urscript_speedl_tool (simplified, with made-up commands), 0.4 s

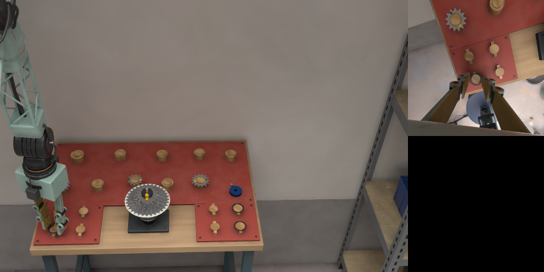R -428 1303 1083, 0 100 0, 93 0 -37, 40. Base. Camera 1343, 2 65 76, 100 -3 0

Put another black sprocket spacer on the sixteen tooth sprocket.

speedl(in_tool([0.059, 0.094, -0.120, -0.01, -0.01, 0.07]), a=5)
rq_move(211)
set_base([0.000, 0.000, 0.000])
